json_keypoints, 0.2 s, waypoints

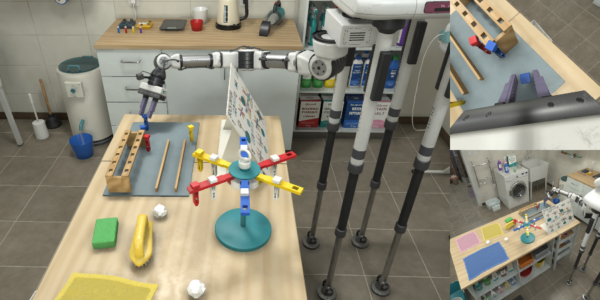R 944 -61 945, 35 50 -79, 82 -57 0, 33. Base. Camera 693 1379 1741, -4 -82 -57, -100 6 -1
{"arm": {"points": [902.0, -121.5, 1039.1, 922.6, -45.9, 944.5, 965.8, -75.9, 944.5]}, "base": [0.0, 0.0, 0.000]}

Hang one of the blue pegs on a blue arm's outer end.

{"arm": {"points": [901.9, -121.4, 1038.2, 936.0, -55.3, 943.5, 952.4, -66.7, 943.5]}, "base": [0.0, 0.3, 0.000]}
